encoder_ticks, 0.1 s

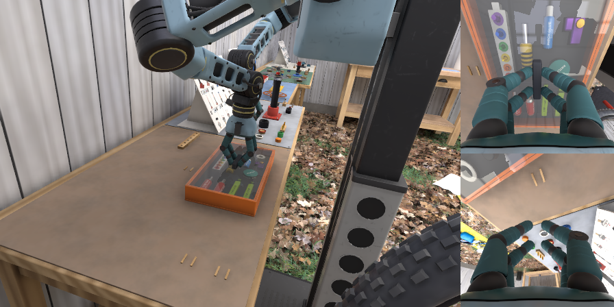R joints 77 50 -120 124 -117 83 -76, 283 -242 110, -13 -32 -94, 93 -36 0, 12, tips 19 -14 131, 19 14 131, -19 14 131, -19 -14 131. L joints 64 13 -116 111 -128 73 -67, 240 -3 65, 1 0 -100, -100 -6 -1, 10, tips 18 12 131, 19 -13 131, -19 -13 131, -19 13 131. Torso joints 801. Base. Camera 36 707 422, 28 -86 -42, -94 -34 8
2921,2622,686,3460,715,2993,1178,12,19,-14,131,19,14,131,-19,14,131,-19,-14,131,2772,2197,728,3307,594,2878,1288,10,18,12,131,19,-13,131,-19,-13,131,-19,13,131,801,0,0,2048

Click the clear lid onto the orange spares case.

2921,2622,686,3460,715,2993,1179,12,19,-15,131,19,14,131,-19,13,131,-19,-13,131,2772,2197,729,3307,594,2879,1288,17,18,17,131,19,-18,131,-19,-18,131,-19,17,131,801,0,0,2048
